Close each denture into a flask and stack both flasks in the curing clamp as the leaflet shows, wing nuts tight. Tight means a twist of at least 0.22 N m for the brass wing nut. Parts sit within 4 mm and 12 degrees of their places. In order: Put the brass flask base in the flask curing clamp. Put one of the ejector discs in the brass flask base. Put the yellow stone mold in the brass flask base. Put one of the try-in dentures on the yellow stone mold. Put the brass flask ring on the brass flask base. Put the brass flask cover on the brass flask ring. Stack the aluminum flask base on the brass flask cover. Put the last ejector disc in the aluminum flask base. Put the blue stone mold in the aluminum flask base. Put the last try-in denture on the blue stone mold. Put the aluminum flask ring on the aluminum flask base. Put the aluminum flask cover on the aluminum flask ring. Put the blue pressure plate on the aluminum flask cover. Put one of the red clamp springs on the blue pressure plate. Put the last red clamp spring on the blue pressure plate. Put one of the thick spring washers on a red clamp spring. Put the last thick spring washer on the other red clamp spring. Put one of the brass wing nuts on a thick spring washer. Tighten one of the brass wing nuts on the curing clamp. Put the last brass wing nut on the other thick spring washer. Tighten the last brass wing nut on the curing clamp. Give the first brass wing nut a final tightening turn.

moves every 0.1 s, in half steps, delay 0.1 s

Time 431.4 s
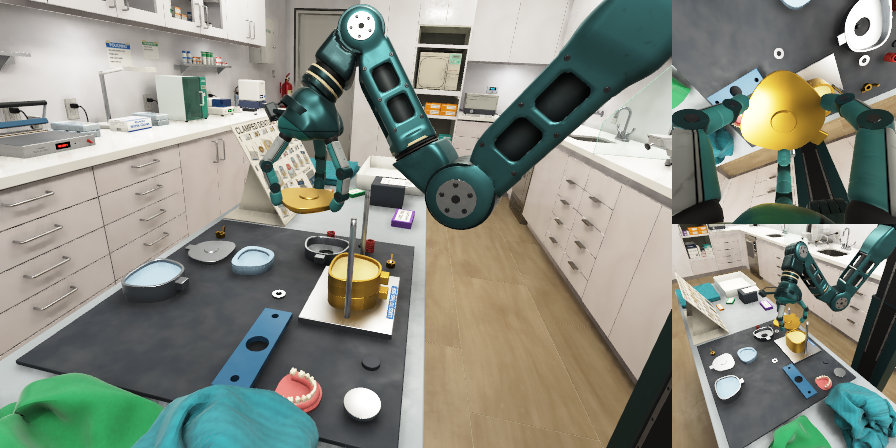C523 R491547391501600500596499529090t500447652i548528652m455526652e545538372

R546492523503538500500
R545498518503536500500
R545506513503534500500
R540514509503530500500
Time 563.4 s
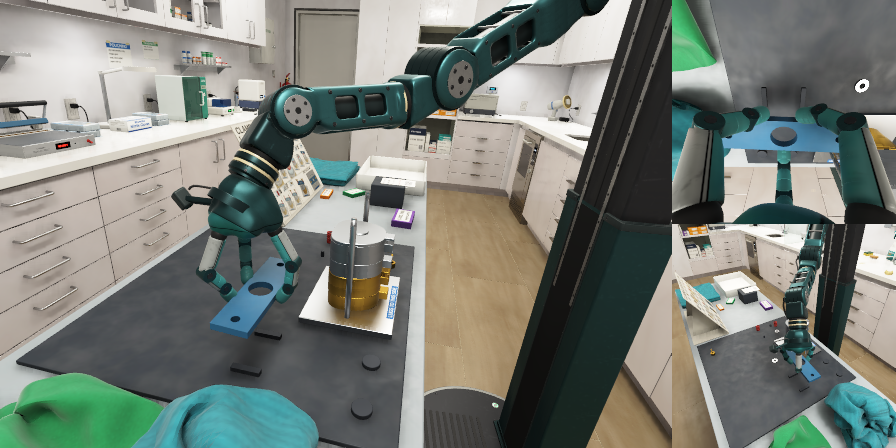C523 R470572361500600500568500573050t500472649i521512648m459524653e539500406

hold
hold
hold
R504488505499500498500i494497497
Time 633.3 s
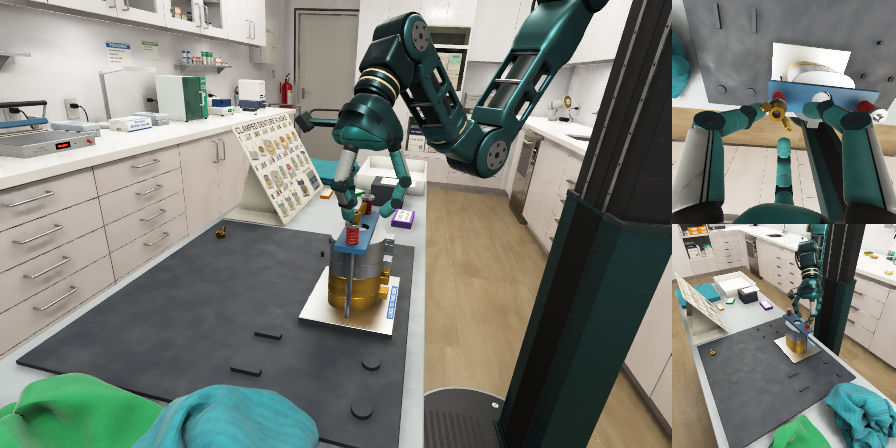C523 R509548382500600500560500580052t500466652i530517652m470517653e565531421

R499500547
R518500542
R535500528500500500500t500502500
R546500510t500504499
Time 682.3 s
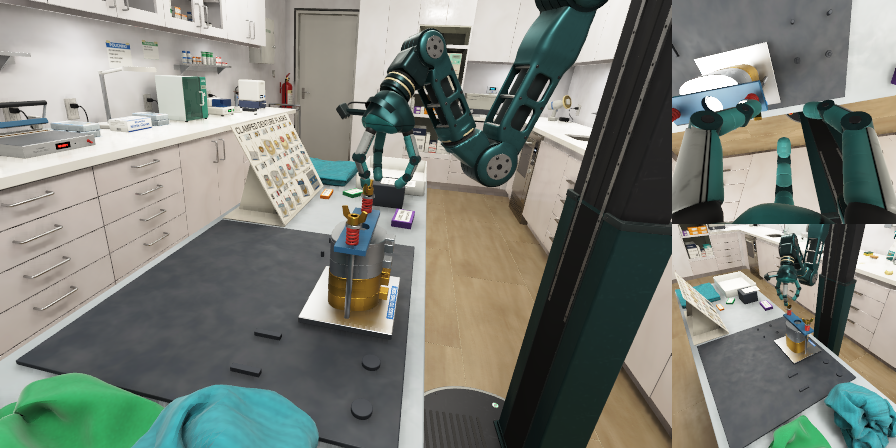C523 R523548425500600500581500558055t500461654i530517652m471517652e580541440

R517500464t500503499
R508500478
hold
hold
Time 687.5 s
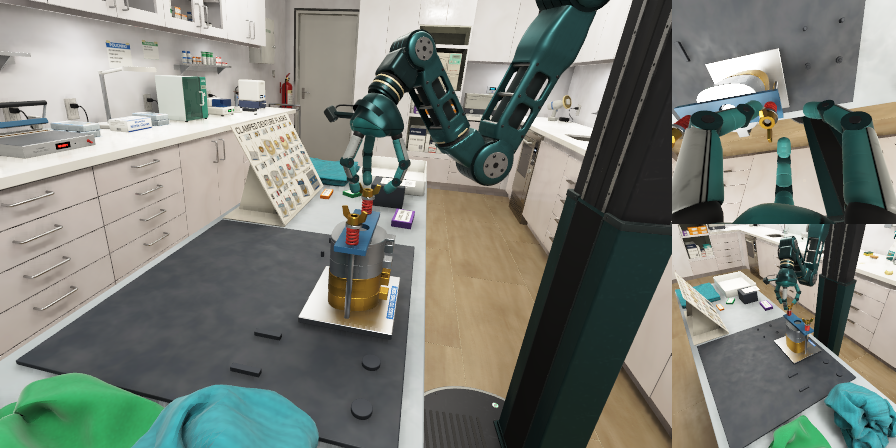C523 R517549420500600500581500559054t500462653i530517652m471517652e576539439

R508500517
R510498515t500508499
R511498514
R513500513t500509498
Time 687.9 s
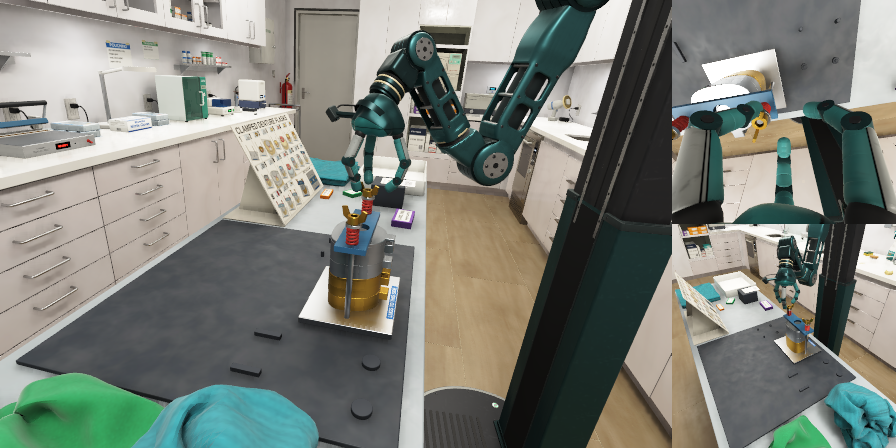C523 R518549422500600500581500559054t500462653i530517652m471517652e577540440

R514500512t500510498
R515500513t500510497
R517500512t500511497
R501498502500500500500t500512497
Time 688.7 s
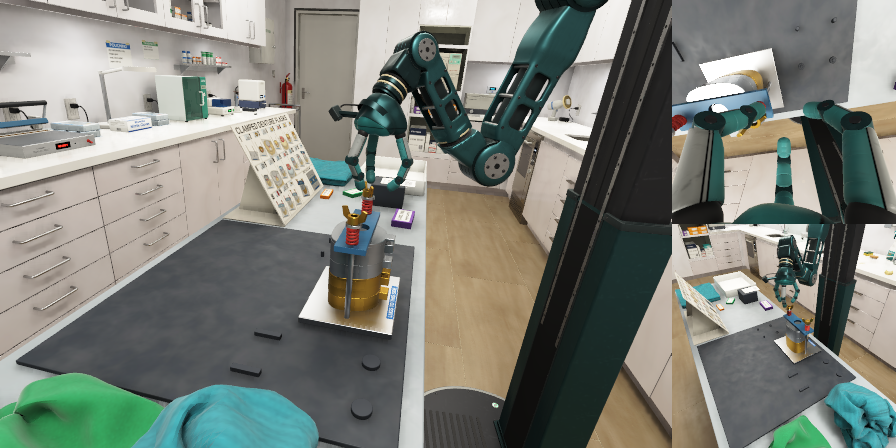C523 R519549424499600499581501559051t500466653i530517652m471517652e578540440

hold
R502490503
R500480503
R500472500
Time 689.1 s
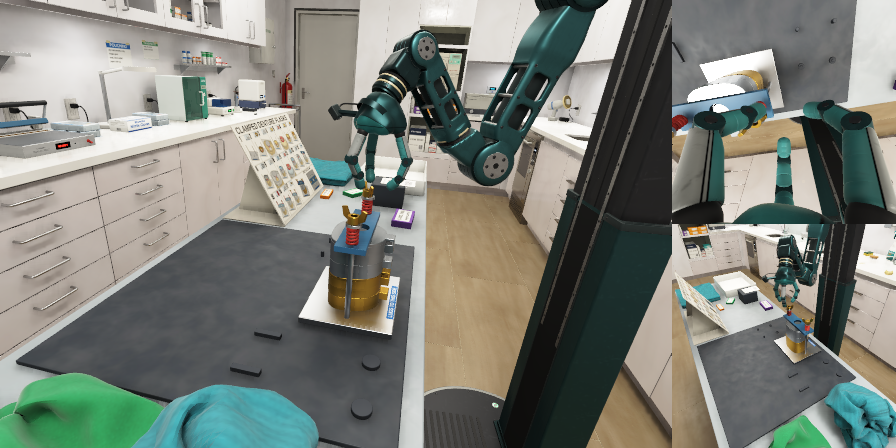C523 R518548424499600500581501559050t500468652i530517652m471517652e578540440

R502474499502498499500t500503499i498499500m502499500
R502484493500486500500t500501500i496497499m504498499
R497496487500472503500t500502500i491495497m509495497
R492502481501458504500t500497502i499499500m501499500
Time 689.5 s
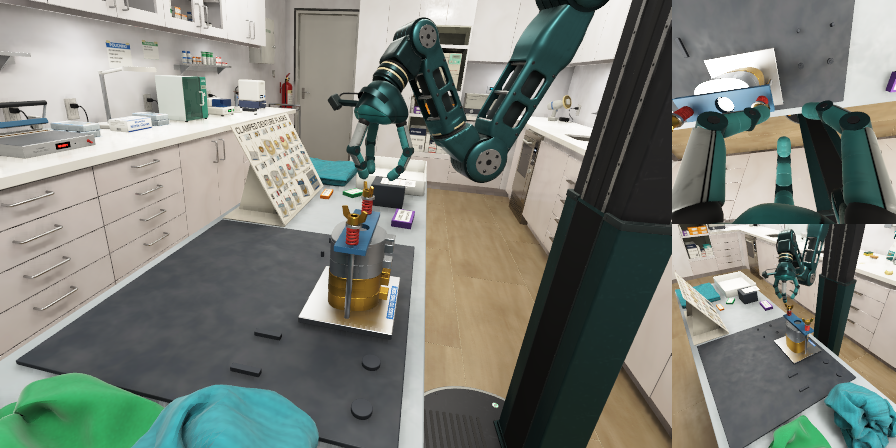C523 R519544423499600500577501564044t500472651i528516652m473516652e573538439

R490502477499448506500t500502500i495497499m505497499
R491500476499444506500t500496502i503502502m497502502
R493500478499444506500i502501501
R496500478499452506500t500497501
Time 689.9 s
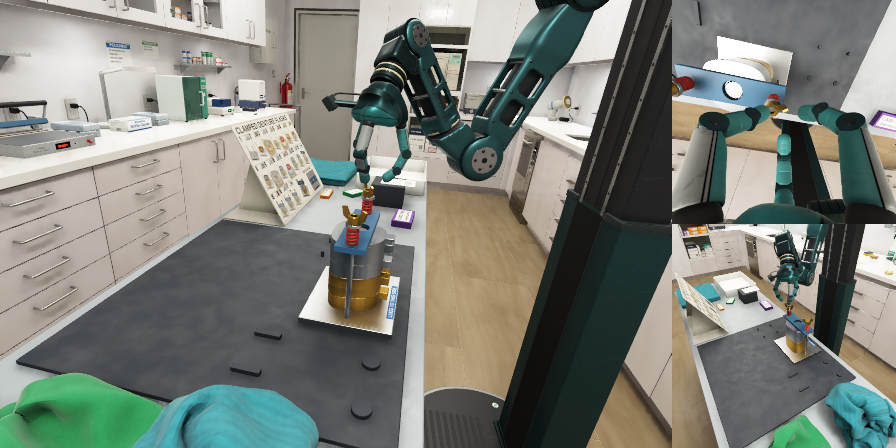C523 R517544418495600499548503587040t500471652i525514652m476514652e571537439

R494502482498462504500
R496504488498478501500
hold
hold
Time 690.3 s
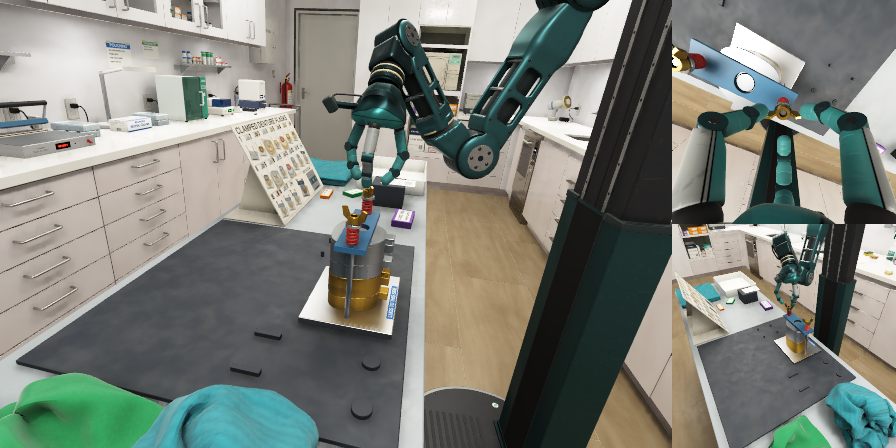C523 R516545415493600497527504596044t500469653i527515652m474515652e569536439

hold
hold
R500506500t500503500i498499500m502499500
R500512500t500505500i496498500m504497500
R500520500t500505500
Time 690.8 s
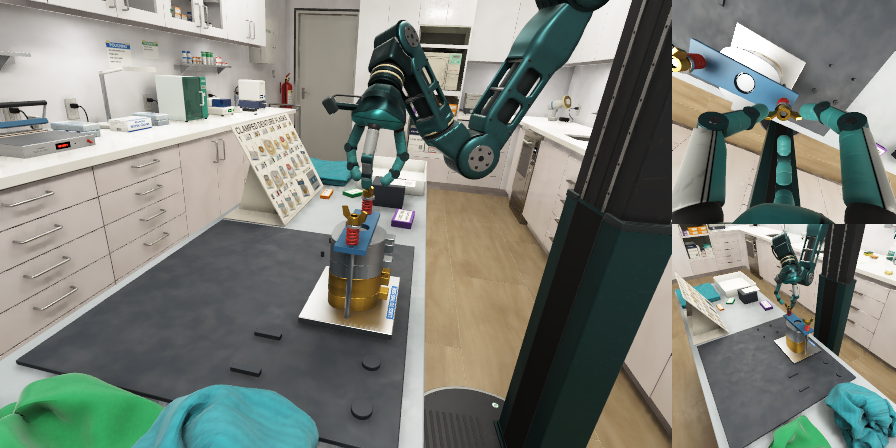C523 R516546415493600497527505596042t500471653i526515652m474515652e569537439

R500522500t500505500i496498500m504497500
R500520500t500505500i496498500m504497500
R500516500t500505500i496498500m504497500
Rt500505500i496498500m504497500
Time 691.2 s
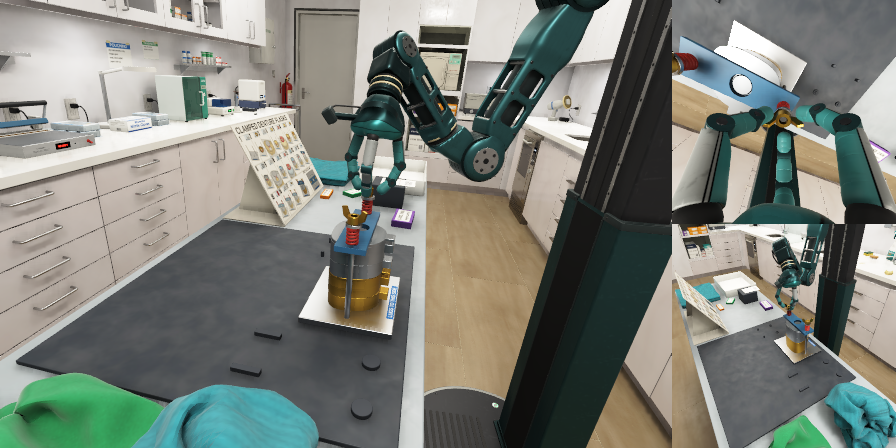C523 R516550415493600497527504596031t500477653i521512652m479512653e572538439

R500504500t500505500i496498500m505497500
Rt500506500i496498500
Rt500506500i496497500m505497500
R501500502t500507499i495497500m505497500
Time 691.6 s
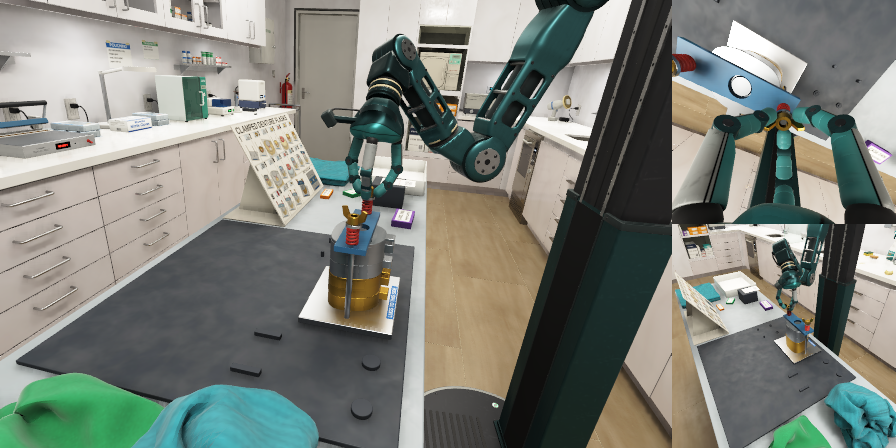C523 R515551415493600497527505596021t500481653i518510653m484509653e573538440

Rt500508499i495497500m502499500
Rt500508498i494497499m500500499
R501502502502502499500t500503498i494496499
R502502503502512499500i493496499
R504502502500522500500t500504498i498499499m502499499
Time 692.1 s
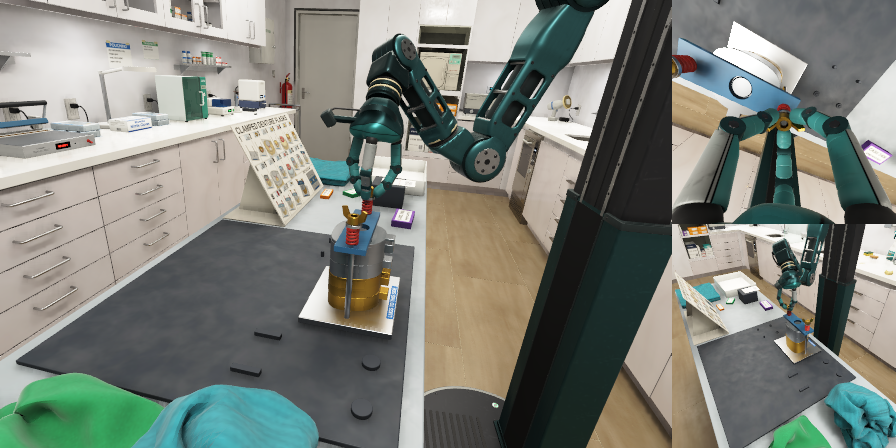C523 R515551415493600497528504596017t500484654i514508654m484509653e572538439

R504500502500528500500t500517493i484491490m516490491
R504500502500530500500t500528485i470483477m530483479
R505502503502532499500t500535477i461477464m538478467
R505502503500532500500t500533477
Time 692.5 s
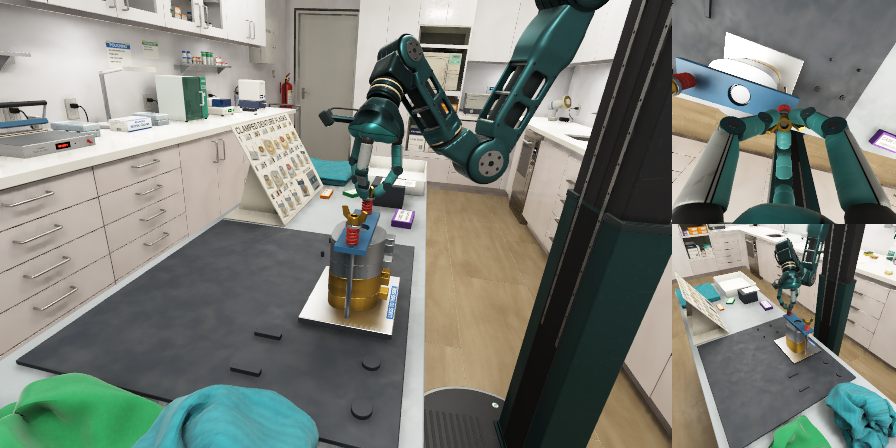C523 R515551414493600499544504590014t500486653i513508653m485509652e574539439

R508502504500532500500
R510502503500532500500t500530479i464480466
R510502503501526502500i465480467
R508502501500518503500
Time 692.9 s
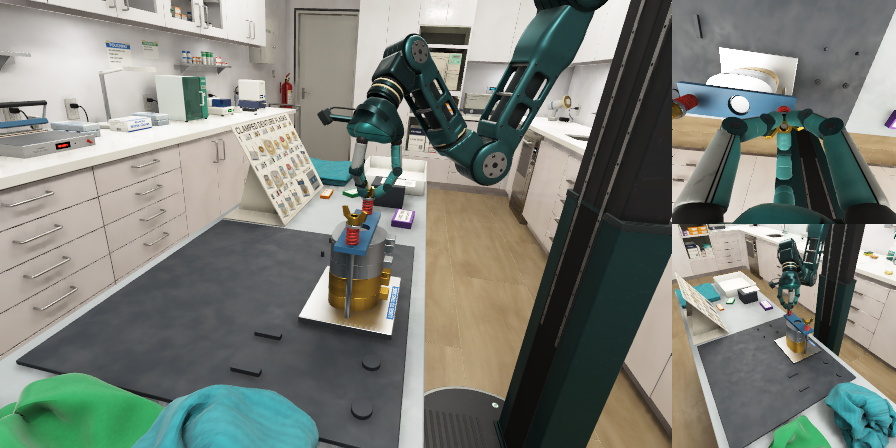C523 R514551415494600500561504579011t500490652i510506652m483510653e576539438

R503498500500496500500t500528481i466482468
Ri466482468m541476466
Rt499527481i466483468
Rt499527481i466483468
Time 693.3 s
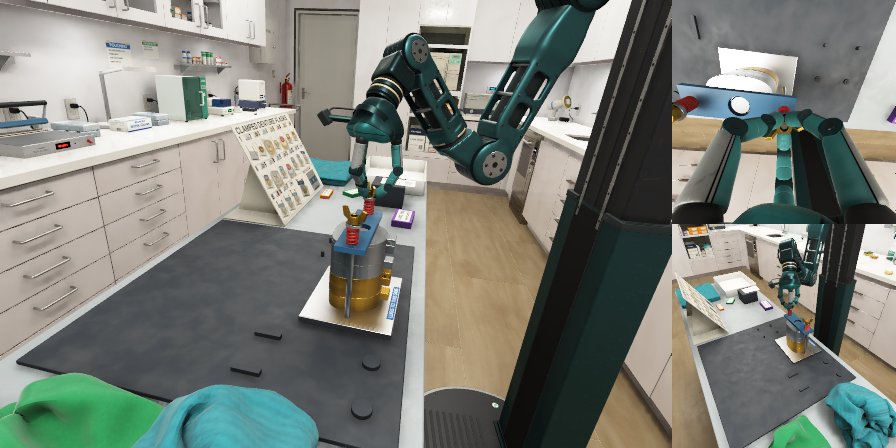C523 R515551415495600500562503578010t500490651i509505652m482510653e575539438

Rt499527481i466483468
R501498502500504503500t499527481i466484468
R501498502500510503500t499527481i465484468
R501498502500516503500t499527482i465484469
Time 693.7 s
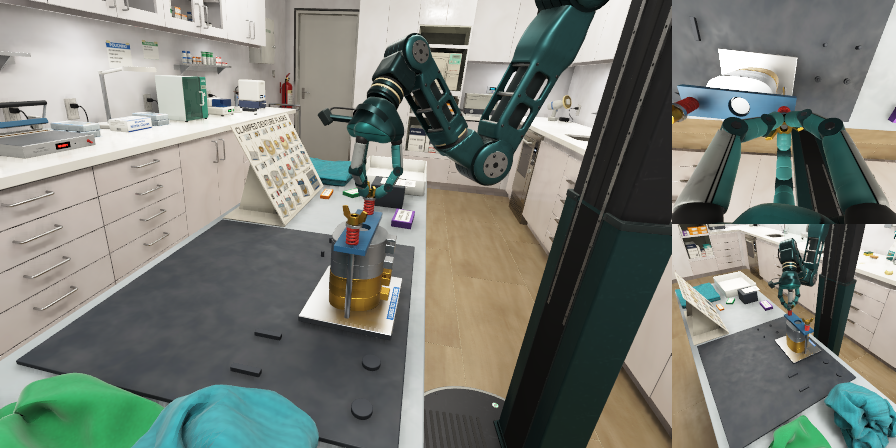C523 R515551415495600500564503577010t500490651i509505652m482510653e576539438

R502498499501520502500t499527481i465485469m541476465
R502498499501520502500t498527482i465485469
R503498500500520503500t498526482i466486470
R503498500500520503500t498526482i466486469
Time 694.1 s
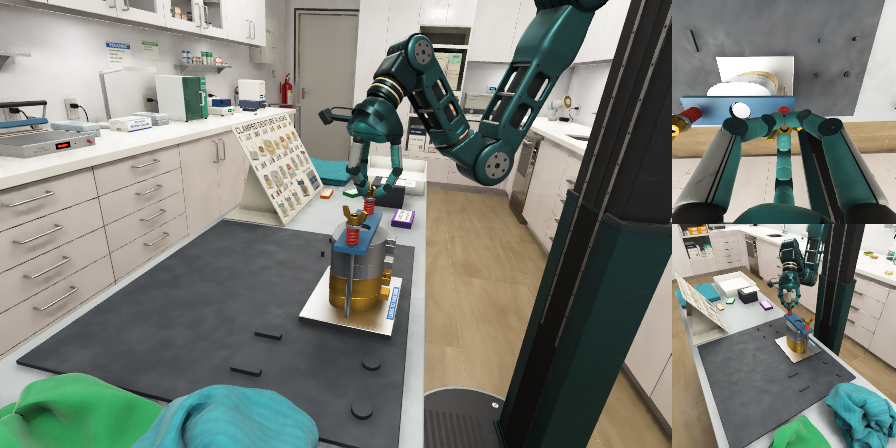C523 R514550415495600501572503569010t500491651i508505651m481511653e576539437

R504498499500518503500t498525483i466487470m543475464
R504498499501514504500t498525483i467488472
R503500498501510502500t498525483i467488473
R503500498501510502500t498525483i468489474
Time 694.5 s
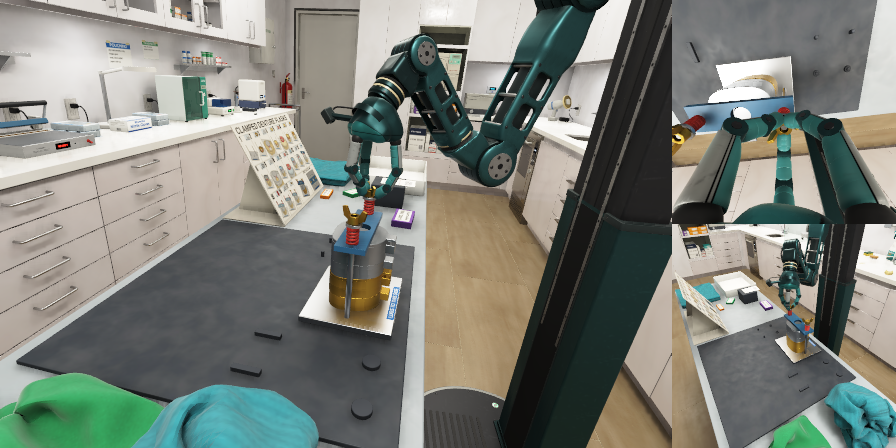C523 R514550415495600501578503562009t500491651i507504650m481511653e577540437

R503500498500510503500t498525483i468489474m543475463
R505500496500512503500t498524483i469490474
R505500496500516503500t497524484i469491475m544474463
R506498495501520502500t497522485i470491476
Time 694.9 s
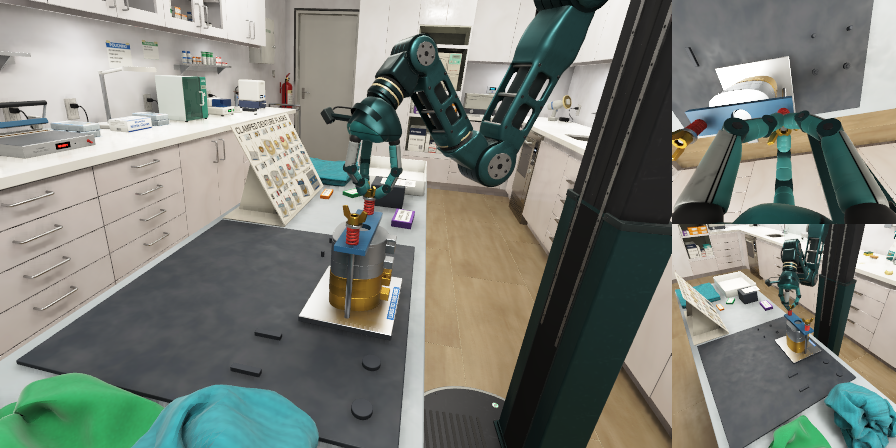C523 R514550415496600501581503559008t500493650i506503650m479512653e577539437

R503498498500498500500t497521486i470492476
Rt497519487i471493477m545473462
Rt497519488i471494478
Rt497519488i472495479m546473461
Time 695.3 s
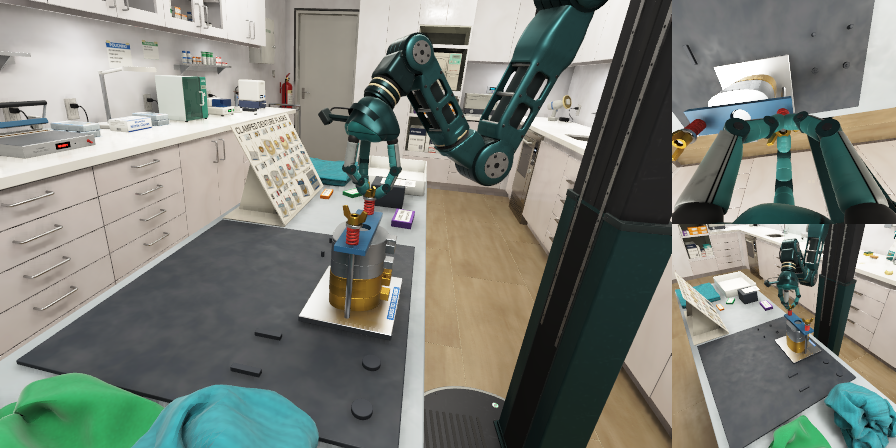C523 R514550416497600501580501560007t500494650i504503649m478512653e576539437

Rt496518488i472496479m546473461
R502498499500500500500t496518488i472496479
Rt496517488i472497480m546473460
Rt496517489i472498481m546473460
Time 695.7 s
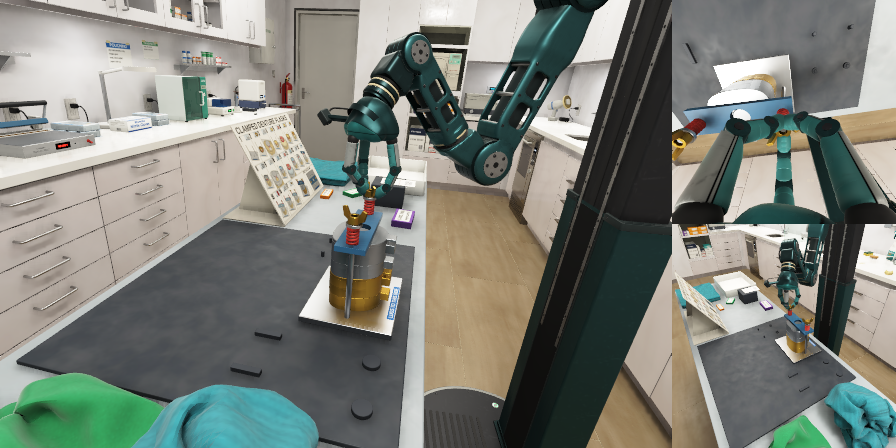C523 R514550416499600501579500561007t500495650i504502649m478513653e575539437

Rt496516489i473499481m546473459
R502500499500500500500t496516489i473499481m546472459
Rt496516490i473500482m546472459
Rt500515490
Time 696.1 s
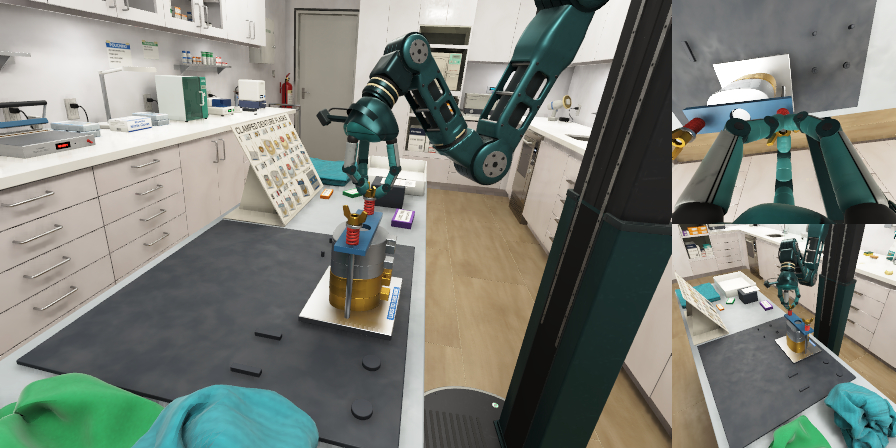C523 R514551416500600500579500562007t500495650i504502649m478513653e575539437

Ri481489483
Rt500514489
R500500500500500500500i482490483m547473458
Rt500513489i483490483
Rt500513490
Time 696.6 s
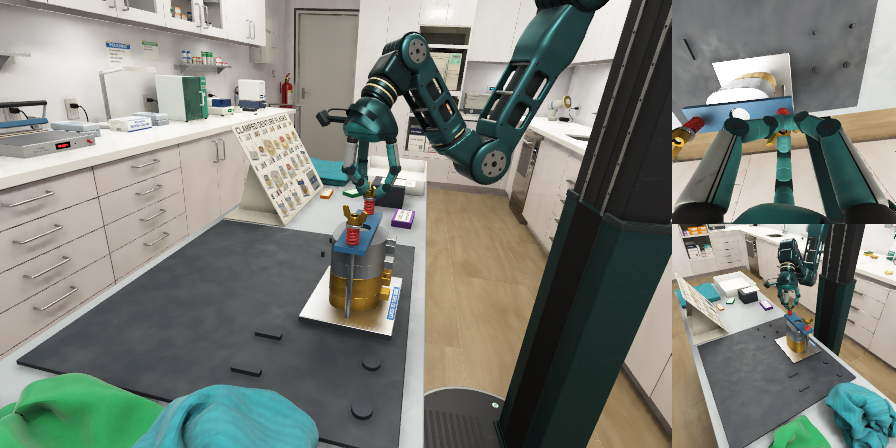C523 R514551416501600500578499562007t500494649i504503648m479512653e574538437

Rt500512491i484491485
R502498499501502504500t500505495i491495492m532481479
R503496498502500509500t500497499i502501500m506496498
R505496496501496512500t500494500i506503501m499501501
R505498496502490509500t500493500i506504501m499501500
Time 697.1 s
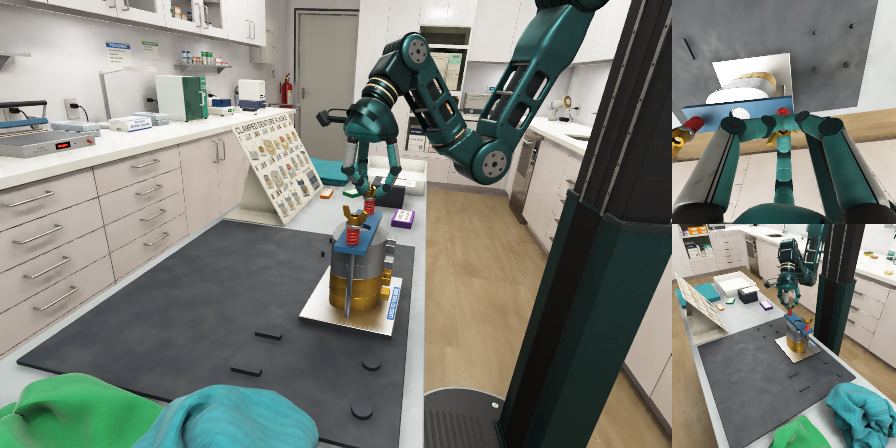C523 R514551415499600500578500563009t500492648i506503648m478512653e575539437

R503498498501486504500t500494501i506503501m499501500
R503496500501482502500m498501499
R501492502500482500500t500490502i511506502m495503499
R500486503500484500500t500484503i518511503m491505499
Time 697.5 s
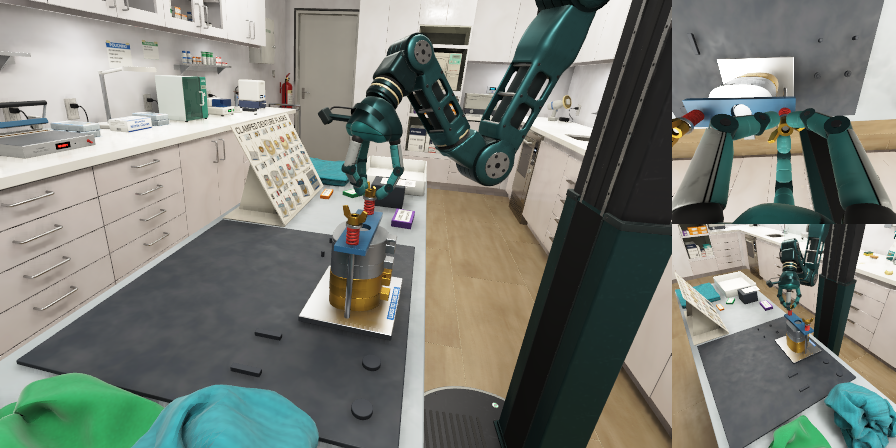C523 R514550415495600501571503570020t500485648i511507649m476514653e576539437

R501480502500488500500t500485503i520512503m493504500
R500476500t500490502i512507502m497502500
R502478499i503502501m501499500
R500482500m503498500
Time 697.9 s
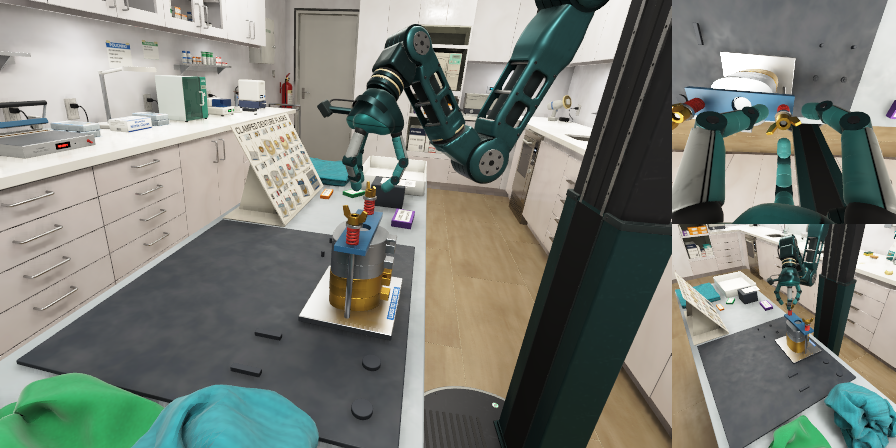C523 R514546415495600500565503576050t500469652i530517652m469518653e572538437

R500490500i498499500
Ri498499500m502499500
R500498500
Rt500501501
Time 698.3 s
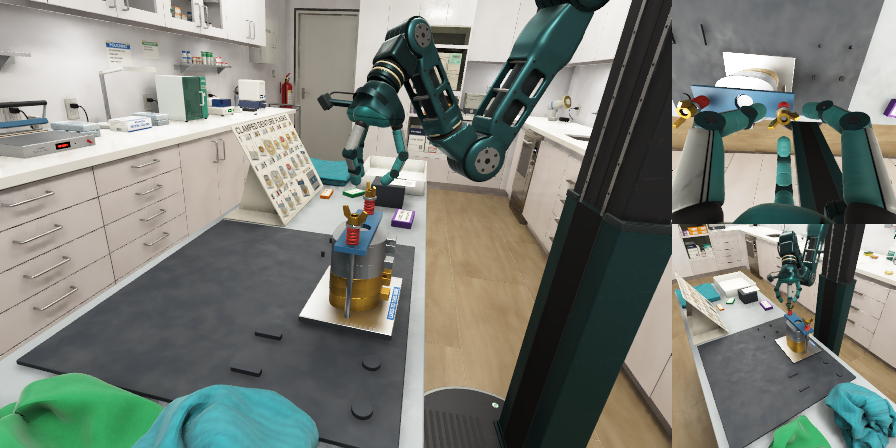C523 R514544415495600500565503576049t500468652i529517653m472516653e571537437

hold
Rt500501500
hold
R500496500500498500500t500501500i499499500m501499500
R499488498501492502500
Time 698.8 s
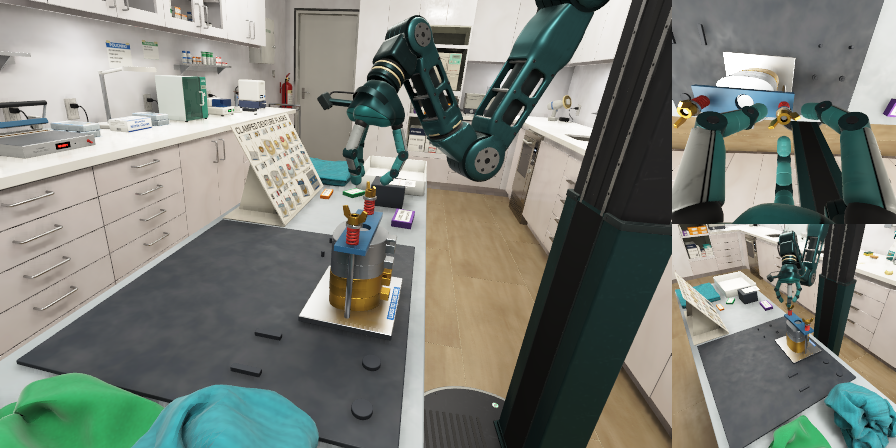C523 R514544415495600500565503576047t500469652i528516652m472516653e570537437

R497480492501488502500
R496474482500482500500
R495474468498476501500
R493480455498470501500
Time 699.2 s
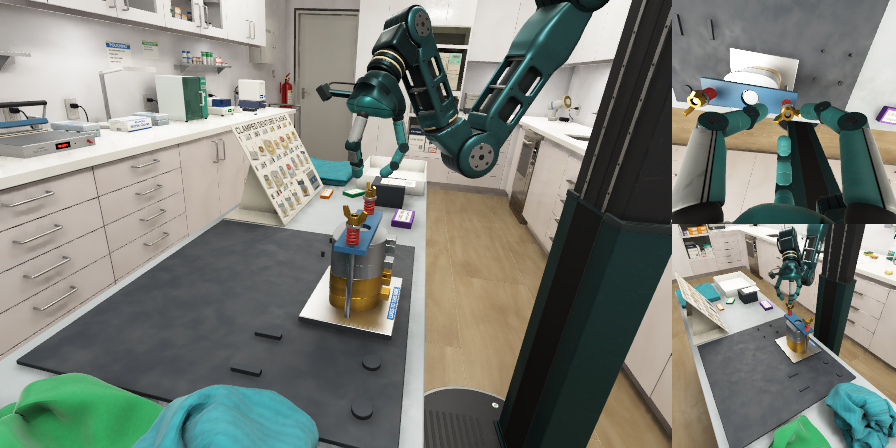C523 R514539412494600500557503582045t500469653i527515652m473515653e567535436

R490486445498468501500
R490492442499466498500
R490496442500464500500
R490498442500462500500
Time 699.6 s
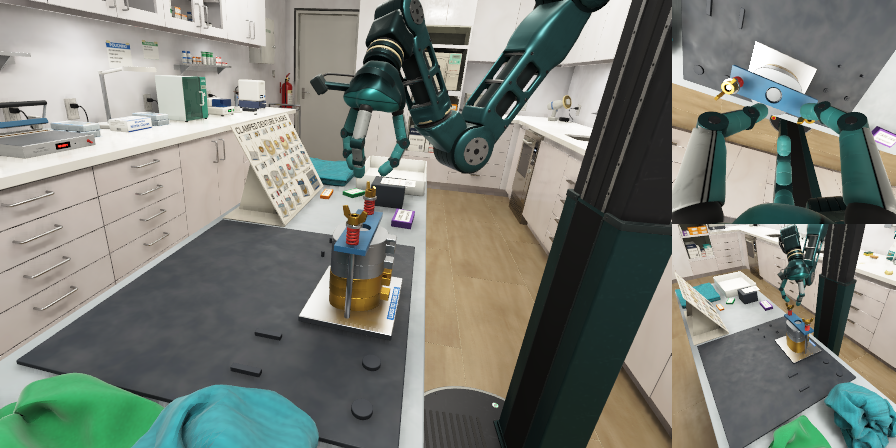C523 R512537401494600498535504593045t500469653i527515652m473515653e561532431

R490498445500462500500
R490500449498462501500
R492504451498464501500
R491508453497464502500
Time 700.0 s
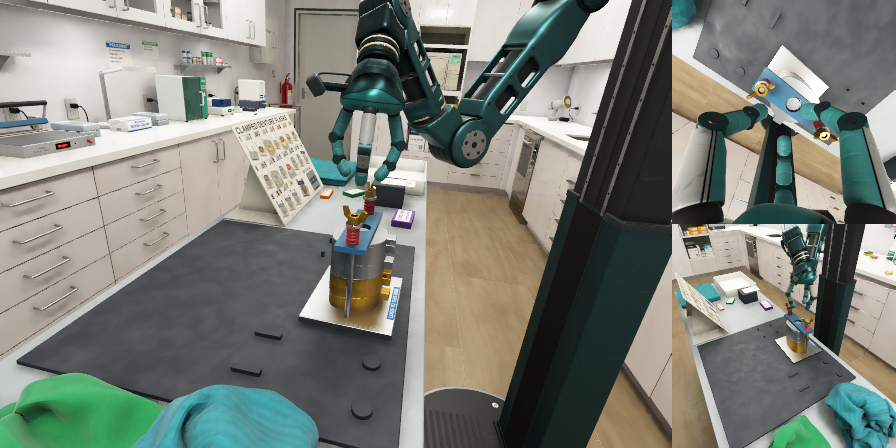C523 R510537390494600497509503600045t500469653i527515652m473515653e557528426

R491512456497464502500
R491520466498464504500
R491524476500468503500
R495524487501472502500
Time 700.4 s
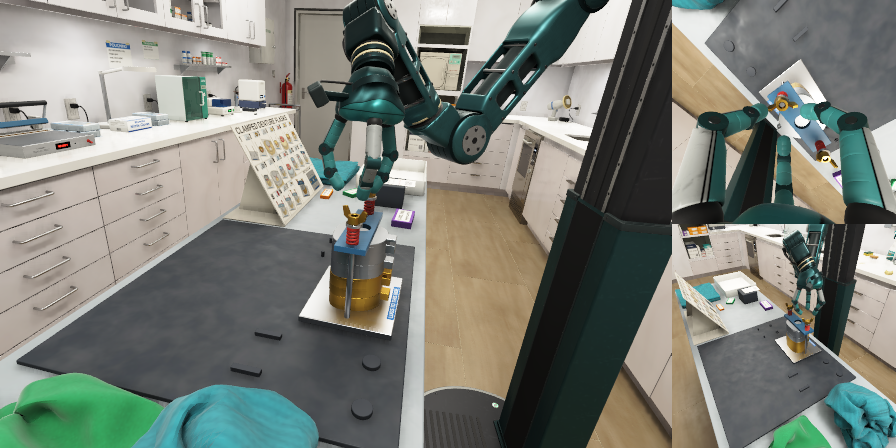C523 R508540381493600495482504598045t500469653i527515652m473515653e555526422

R498520494503476500500
R499514498503484500500
R500508500503492500500
hold
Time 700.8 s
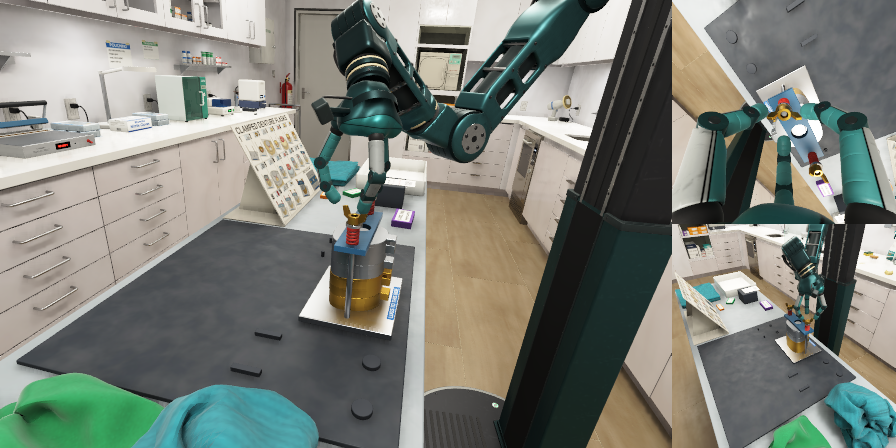C523 R507544380494600496468502595045t500469653i527515652m473515653e554525421

R500500500500498500500
hold
hold
R498508501t500505500i496498500m504498500
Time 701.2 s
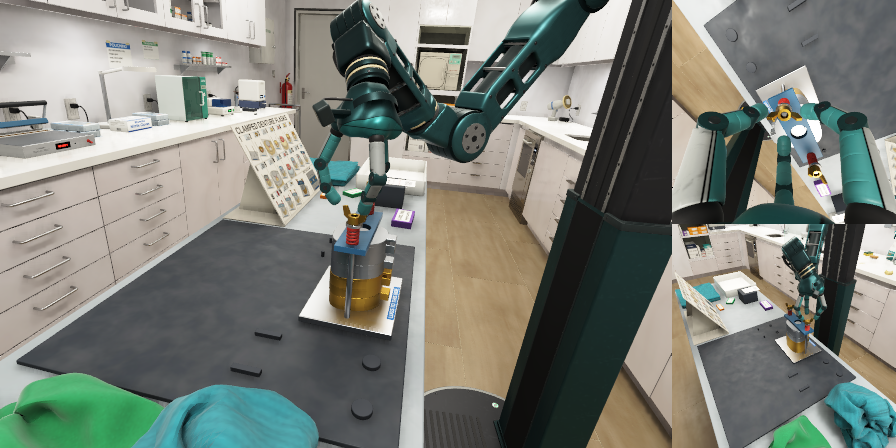C523 R507544380494600496467502594045t500469653i527515652m473515653e554525421

R500516500t500506500m505497500
R501522502t500506500i496497500
R501524502t500506500i496497500m505497500
R500522500t500506500i496498500m505497500
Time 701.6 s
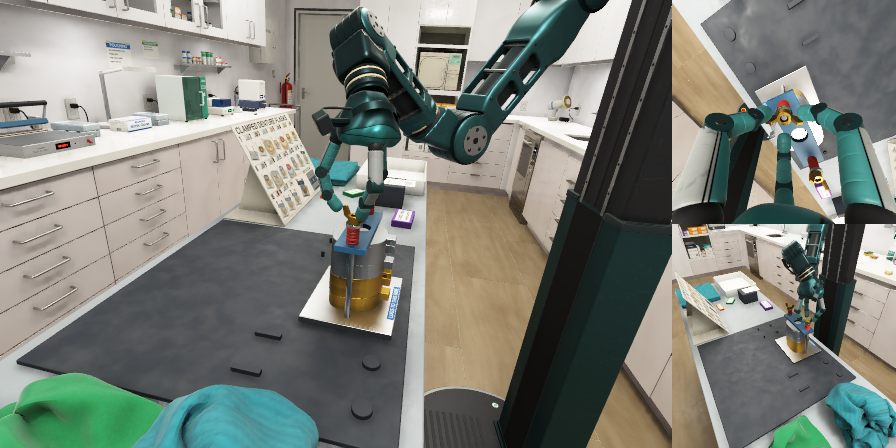C523 R507548380494600496467502594034t500475653i523513652m478513653e555526422

R500516500t500506500i496497500m505497500
R500508500t500506500i496497500m505497500
Rt500506500i496497500m505497500
Rt500506500i496497500m505497500
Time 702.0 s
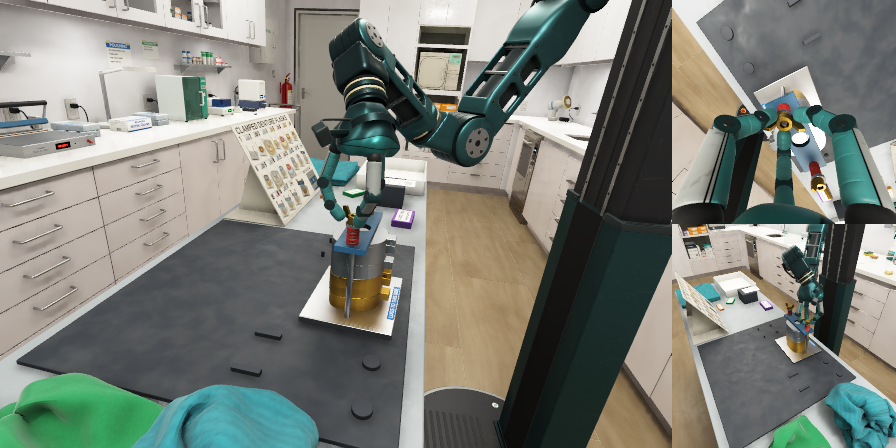C523 R507550380494600496467502594022t500482653i518510653m483510653e556527422

Rt500506499i495497500m501499499
R501502502t500507499i495497500
Rt500508499i495497500
Rt500508496i492496496m509495496
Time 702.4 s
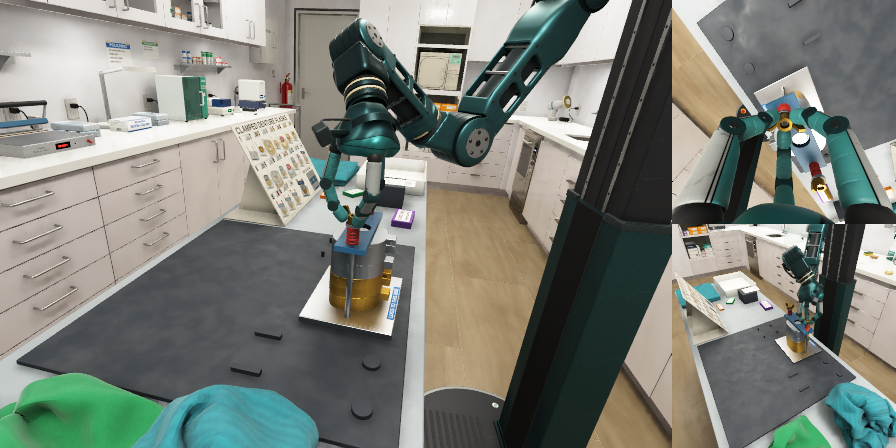C523 R507550380494600496467502594016t500486654i514508654m483510653e557527422

R501502502500502500500t500519488i478487484m525486485
R500502503500514500500t500529479i466480470m536479471
R501500502500526500500t500532477i463479466m539478467
R501500502500532500500t500530480i466481471m536479471
R500500500500534500500t500530479i465480469m536479470
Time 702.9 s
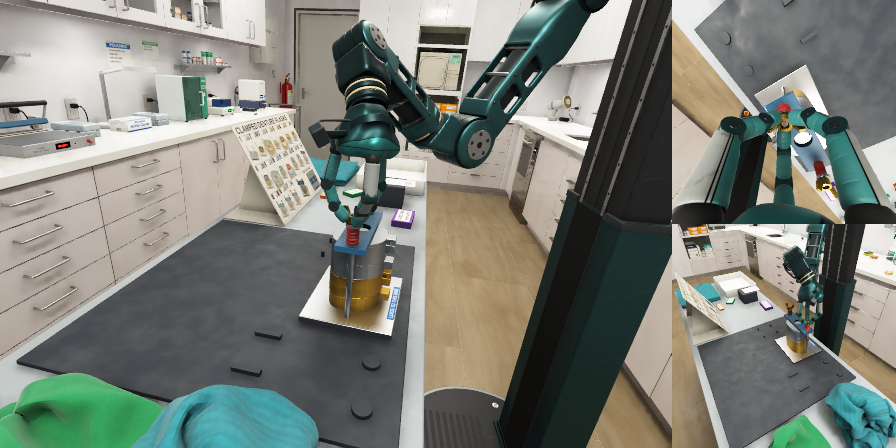C523 R507551380494600496476502597012t500487652i513507652m486508652e558528422

R500500503500534500500t500531478i464479467m537479468
R500500503498532501500
R501500504498526501500t500530479
R504500505498520501500
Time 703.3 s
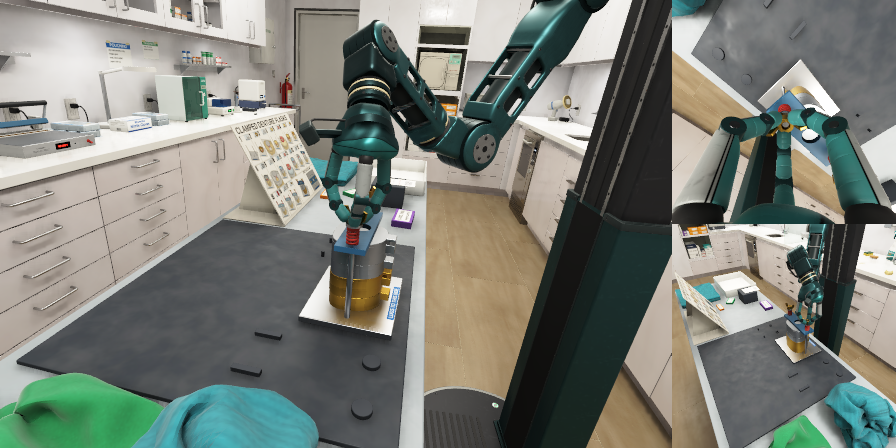C523 R507551379493600498498502600012t500489652i512507652m485509652e560529422

R505500503498514501500t500529480i465481468
R505500503498514501500
R507500505500514503500i466482469
R507500505500514503500t500528481i466482469
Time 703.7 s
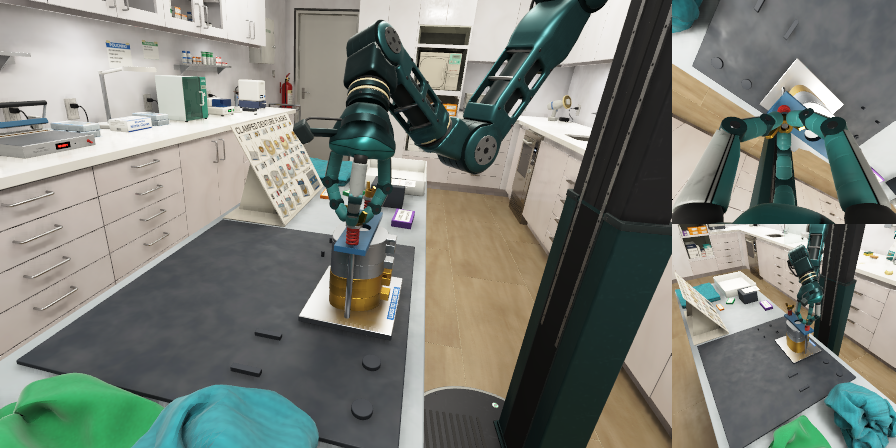C523 R506551379494600499509502600011t500490651i511506651m484509652e561530422

R508500504500512503500i466482469
R508500504498512501500i466482469
R508500504500514500500i466482469
R507500502500514500500t499528481i465483469m540477467
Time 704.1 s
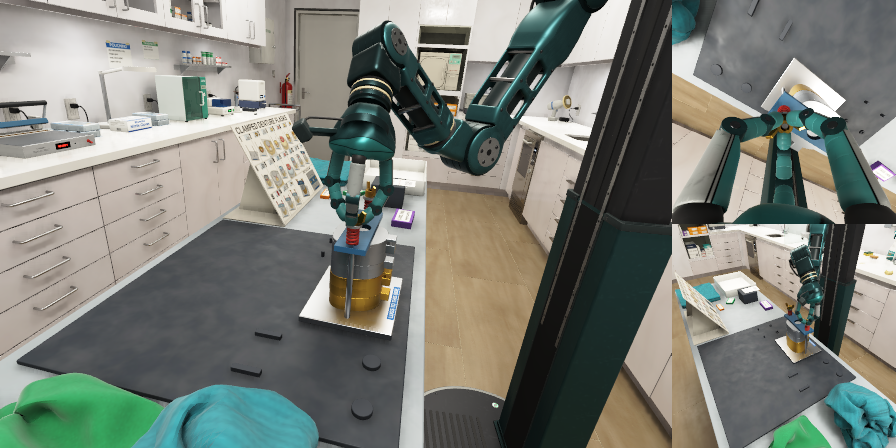C523 R506551379493600499517502599011t500490651i511506651m483510652e562530422

R507500502500514500500t499528481i465483469
R508500504498514501500t499528481i465483469
R507500502500522503500t499528481i465483469
R507500502500528503500t499528481i465483469
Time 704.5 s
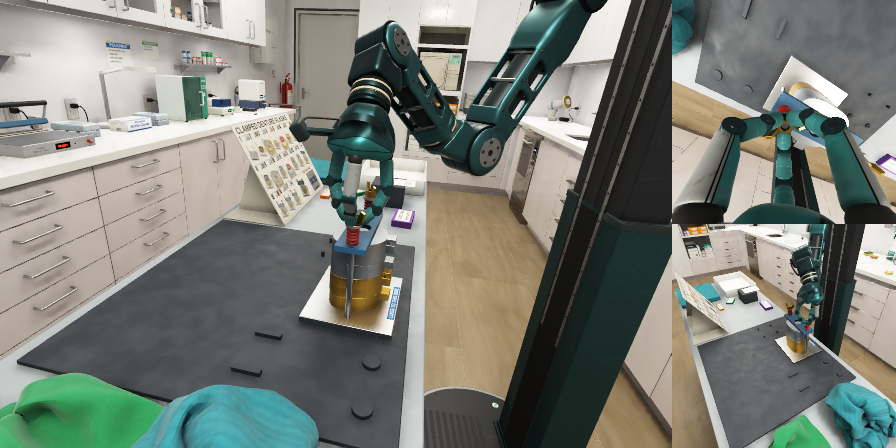C523 R506551380494600500525502597011t500490651i511506651m483510652e563531422

R507500502500526503500t499527481i465484469
R508500501498518501500t499528481i465484469m540477466
R508500501498514501500t499527481i465484469
R508500501500514503500t499527481i465484469
